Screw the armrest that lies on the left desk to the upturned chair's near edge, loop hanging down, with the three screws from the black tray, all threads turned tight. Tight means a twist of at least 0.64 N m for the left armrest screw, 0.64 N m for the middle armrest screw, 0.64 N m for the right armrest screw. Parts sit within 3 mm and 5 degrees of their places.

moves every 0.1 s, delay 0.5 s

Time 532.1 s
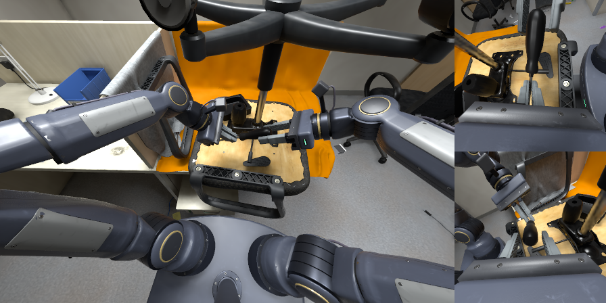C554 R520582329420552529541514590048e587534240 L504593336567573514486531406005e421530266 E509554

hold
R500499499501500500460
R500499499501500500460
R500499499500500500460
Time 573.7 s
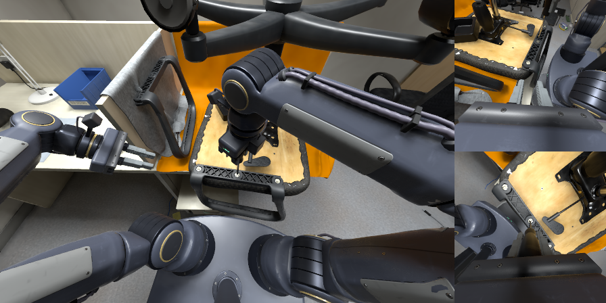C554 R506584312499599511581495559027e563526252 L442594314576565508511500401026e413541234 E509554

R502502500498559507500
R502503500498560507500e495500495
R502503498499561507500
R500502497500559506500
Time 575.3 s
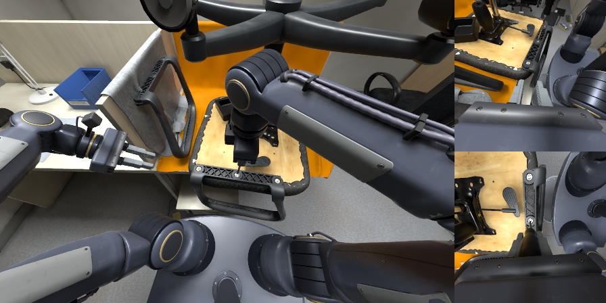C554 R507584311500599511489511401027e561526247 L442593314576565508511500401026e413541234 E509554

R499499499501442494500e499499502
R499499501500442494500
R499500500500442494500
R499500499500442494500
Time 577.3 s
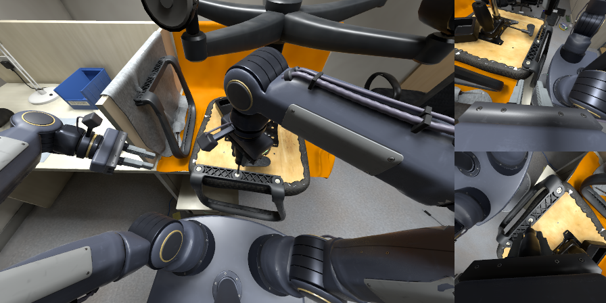C554 R506583310498599510423492564027e566526253 L442594314576565508511500401026e413541234 E509554

R500503499501523502500
R500502500500546504500
R500502500500557506500e496500496
R500502501499560506500
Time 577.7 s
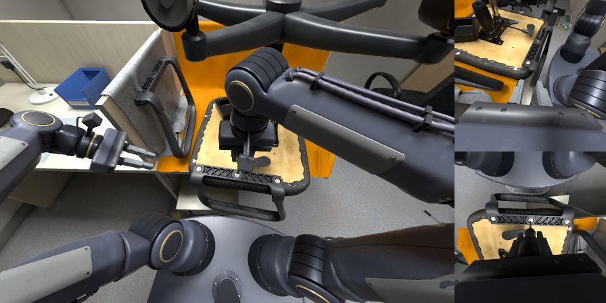C554 R507584310499599510400499495027e567527253 L442594314576565508511500401026e413541234 E509554

R500502500500561506500
R501502501499561506500
R501502501499560506500
R500502501499559505500
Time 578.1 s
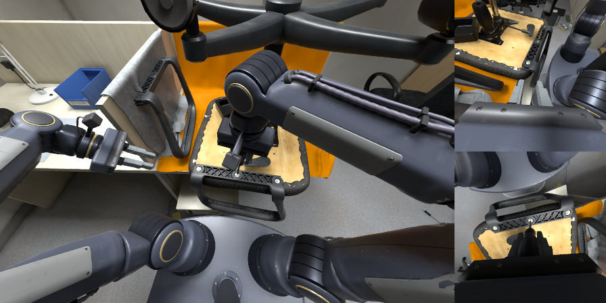C554 R506584310498599510412493548027e567527253 L442594314576565508511500401026e413541235 E509554

R500501502498560505500
R501502502498560506500e493498497
R502502501499560506500
R502502500499560506500
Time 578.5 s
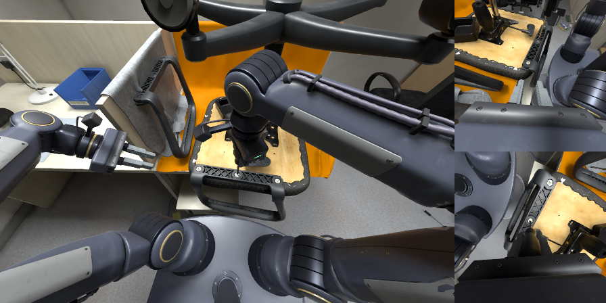C554 R506584310498599511483489598027e566526252 L442594314576565508511500401026e413541234 E509554

R502502500499560506500
R502502500499559506500
R503502499499560507500
R502502499499561507500
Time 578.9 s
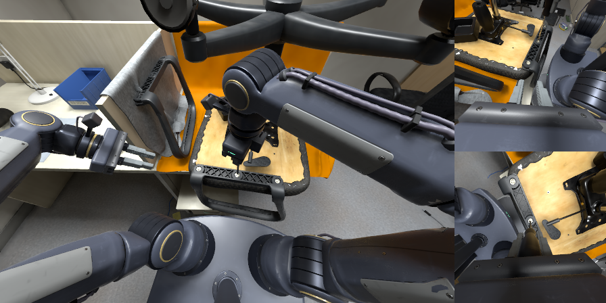C554 R506584311499599511566492575027e564526251 L442594314576565508511500401026e413541234 E509554

R502502500498559507500e495500496
R502502500498560507500
R502502499499559507500
R500502498500559506500
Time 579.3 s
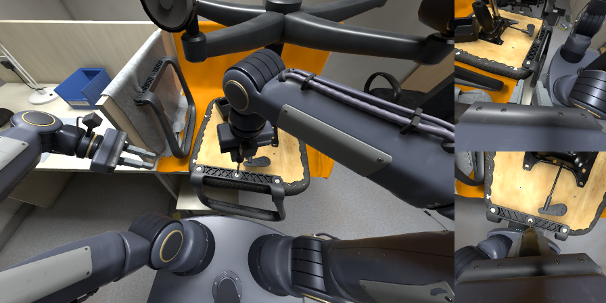C554 R507584312499599511600502496027e563526250 L442594314576565508511500401026e413541235 E509554

R501502498500560507500
R501502498500556507500
R502502500499534505500e497499496
R500502500500514502500
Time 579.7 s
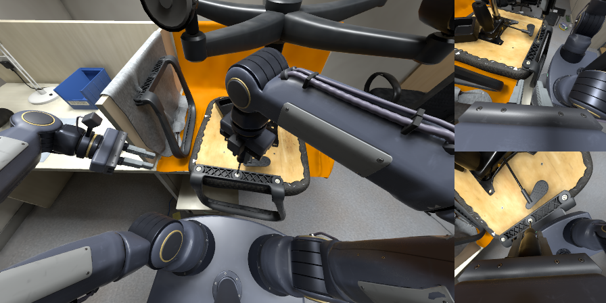C554 R507584312499599511560509421027e562526249 L442594314576565508511500401026e413541235 E509554

hold
hold
R500499500
R500497500500496500500
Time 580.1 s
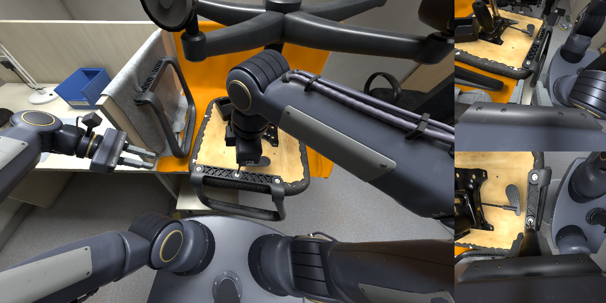C554 R508584311499599510492510401027e561526247 L442594314576565508511500401026e413541235 E509554

R500497501500476498500
R499498500501454495500
R499498500501443494500
R500499501500443495500
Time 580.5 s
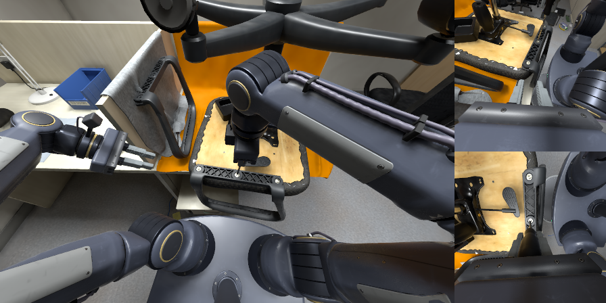C554 R507584311499599511489511401027e561526247 L442594314576565508511500401026e413541235 E509554

R501500501500442495500
R499500499501441494500
R499499499501442494500
R499499500500442494500
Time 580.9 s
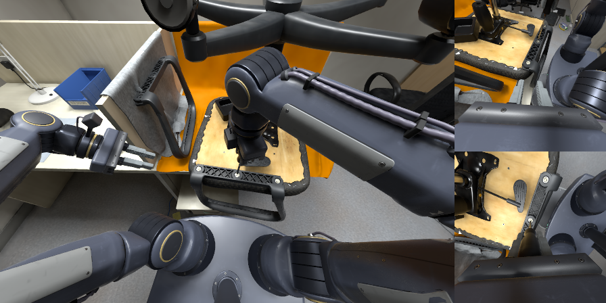C554 R507584311499599511546510412027e562526248 L442594314576565508511500401026e413541234 E509554

R499500499500442494500e499500501
R499500498501441494500
R499500497501441493500
R499500498500441493500
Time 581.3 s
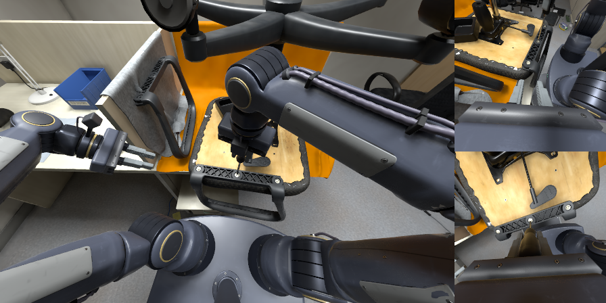C554 R507584311499599511598504479027e563526250 L442594314576565508511500401026e413541234 E509554

R501500498500441494500
R502500498500441494500
R502499498500443494500
R501499497501443493500
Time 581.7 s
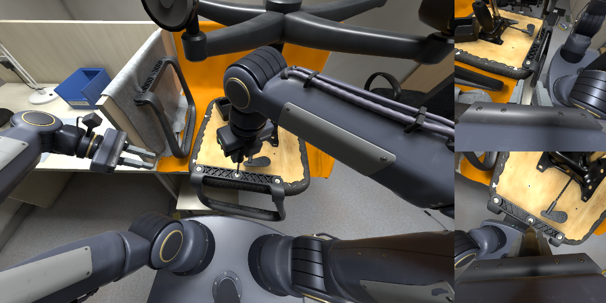C554 R506584311499599511578494562027e564526251 L442594314576565508511500401026e413541234 E509554

R501500497501442493500
R503500498501442494500
R503500499501442494500e502501498
R502499499501442493500
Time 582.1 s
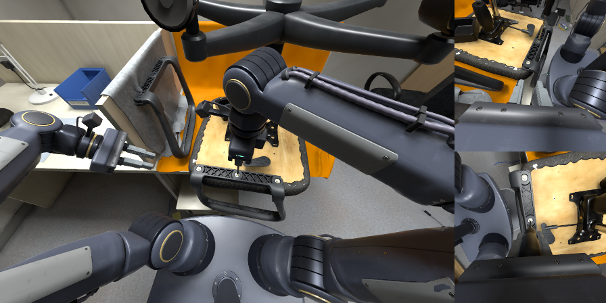C554 R506584311498599510500490599027e565526252 L442594314576565508511500401026e413541234 E509554

R502499499501440493500
R503500500501445494500
R502502500501467497500
R500504501500492499500
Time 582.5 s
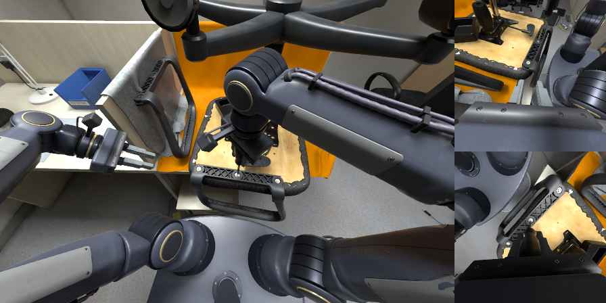C554 R506584310498599511424492564027e567527252 L442594314576565508511500401026e413541234 E509554

R500503500500523502500
R499502500500547504500
R500502500500557506500
R500501501499560506500
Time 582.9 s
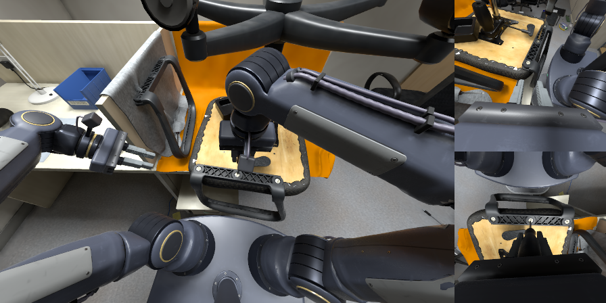C554 R507584310498599511400499495027e567527253 L442593314576565508511500401026e413541234 E509554

R500501501499561506500
R499502501499560505500e494498497
R501502501499559506500
R501501501499559506500
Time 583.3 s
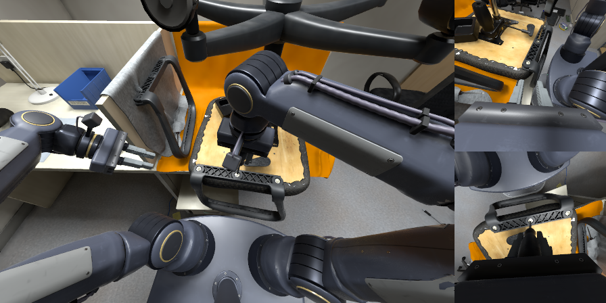C554 R506584310498599511412493548027e567527253 L442594314576565508511500401026e413541235 E509554

R501501501499560506500
R501502500499561506500
R502502502498560506500
R502501502498559506500e494499497
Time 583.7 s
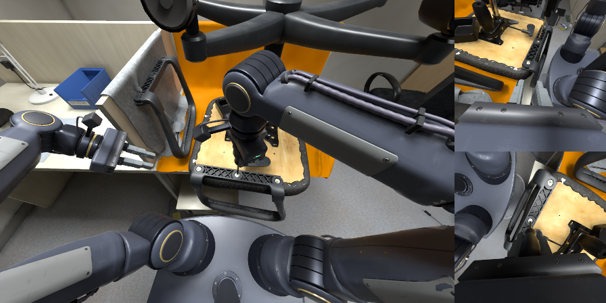C554 R506585310498599511482489598027e565526252 L442594314576565508511500401026e413541235 E509554

R501502500499560506500
R502502500499560506500
R503502499499560507500
R502502499499560507500
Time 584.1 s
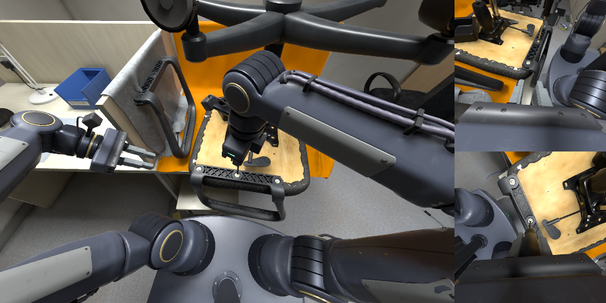C554 R506584311498599511565492575027e564526252 L442594314576565508511500401026e413541235 E509554

R502502499499560507500e495500495
R502502500498559507500
R502502499499559507500
R502502499499560507500
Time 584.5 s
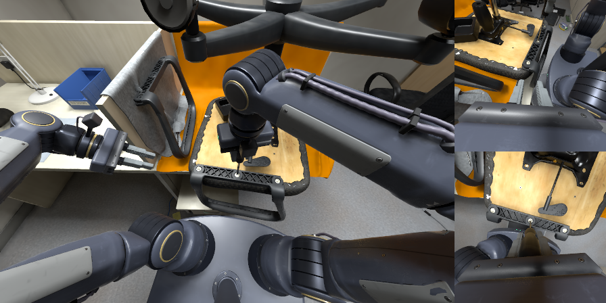C554 R506584312499599511600501497027e563526250 L442594314576565508511500401026e413541234 E509554

R501502499499560507500
R500502499499556506500
R500502499500535504500
R500502499501514502500
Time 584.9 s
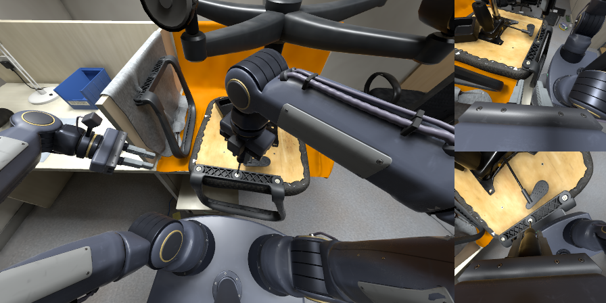C554 R507584312499599511560509421027e562526248 L442593314576565508511500401026e413541234 E509554

hold
hold
R501499500
R500497500500496500500
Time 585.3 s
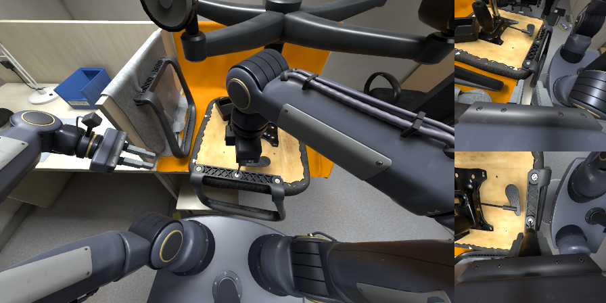C554 R507584311499599510491510401027e561526248 L442593314576565508511500401026e413541235 E509554

R500497501500476498500
R500498500501454495500
R499499500501444494500
R499499501500442494500e499499502
R499499501500443494500
